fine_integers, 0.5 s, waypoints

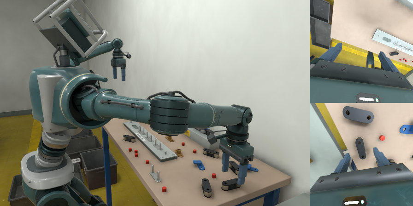R 424 -504 900, -1 0 -100, 23 97 0, 69. L 421 365 1130, 0 0 -100, 0 -100 0, 110. Base. Camera -164 -906 1316, 54 80 -25, 83 -56 0
42374,-50396,90038,-3688,-31112,-57,6948,42123,36467,112953,31402,26,1,11000,0,0,0

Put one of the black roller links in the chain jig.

42081,-50325,86797,-3783,-31305,-7,3748,42121,36458,112958,31400,18,2,11000,-7,-4,0
